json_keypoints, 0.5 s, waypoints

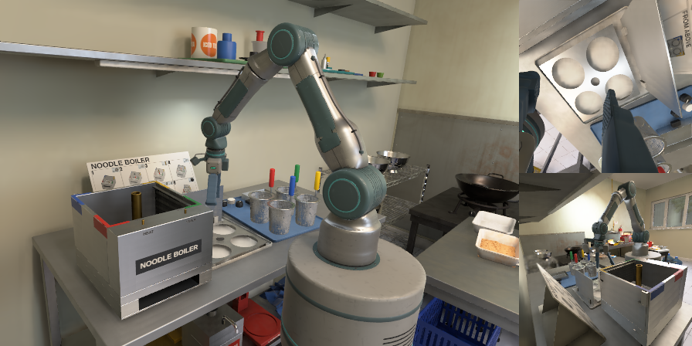R 529 156 184, 8 -5 -100, 85 -52 9, 90. Base. Camera -539 642 602, 82 -51 -27, -51 -86 6
{"arm": {"points": [519.5, 162.1, 303.9, 482.2, 184.5, 179.3, 575.9, 127.8, 189.6]}, "base": [0.0, 0.0, 0.000]}

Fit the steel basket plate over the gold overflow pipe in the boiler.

{"arm": {"points": [526.3, 126.2, 215.9, 492.9, 147.1, 89.9, 585.4, 89.2, 103.8]}, "base": [0.1, 0.2, 0.000]}
